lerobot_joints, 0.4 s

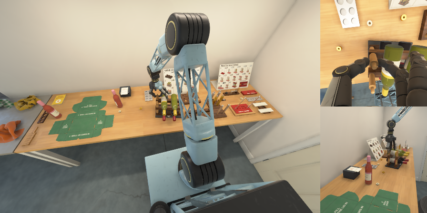R joints 0 37 7 103 -12 43 120, 716 46 194, -2 -7 -100, -25 -97 7, 21, tips 0 -23 176, 30 106 172, 0 21 178, -30 95 176. Torso joints 577. Base. Camera 14 186 922, 61 -14 -78, -23 -97 0
{"j1.pos": -0.5, "j2.pos": 36.7, "j3.pos": 6.9, "j4.pos": 102.9, "j5.pos": -12.0, "j6.pos": 42.7, "j7.pos": 119.6, "grip.pos": 14, "thumb_x.pos": 0.0, "thumb_y.pos": -22.8, "thumb_z.pos": 175.8, "index_x.pos": 30.3, "index_y.pos": 105.5, "index_z.pos": 171.7, "middle_x.pos": 0.0, "middle_y.pos": 21.1, "middle_z.pos": 178.3, "ring_x.pos": -30.3, "ring_y.pos": 94.8, "ring_z.pos": 176.1, "t1.pos": 576.7, "forward.pos": 0.0, "left.pos": 0.0, "turn_left.pos": 0.0}

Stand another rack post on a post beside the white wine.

{"j1.pos": -0.3, "j2.pos": 35.4, "j3.pos": 7.0, "j4.pos": 102.8, "j5.pos": -11.6, "j6.pos": 44.1, "j7.pos": 119.1, "grip.pos": 18, "thumb_x.pos": 0.0, "thumb_y.pos": -28.5, "thumb_z.pos": 175.3, "index_x.pos": 30.3, "index_y.pos": 109.3, "index_z.pos": 169.8, "middle_x.pos": 0.0, "middle_y.pos": 26.4, "middle_z.pos": 177.5, "ring_x.pos": -30.3, "ring_y.pos": 99.7, "ring_z.pos": 173.6, "t1.pos": 576.8, "forward.pos": 0.0, "left.pos": 0.0, "turn_left.pos": 0.0}
